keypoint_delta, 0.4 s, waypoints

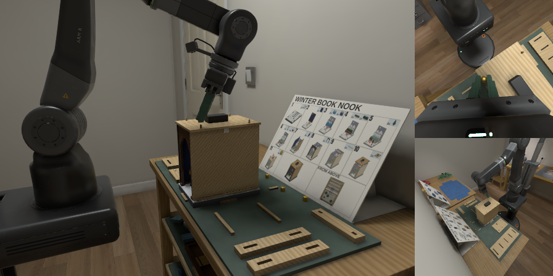R -17 122 714, -40 91 6, 15 0 99, 13. Base. Camera 377, -1 24 97, 100 3 0

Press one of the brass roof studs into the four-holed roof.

R500508500501500511498500487 B500500500
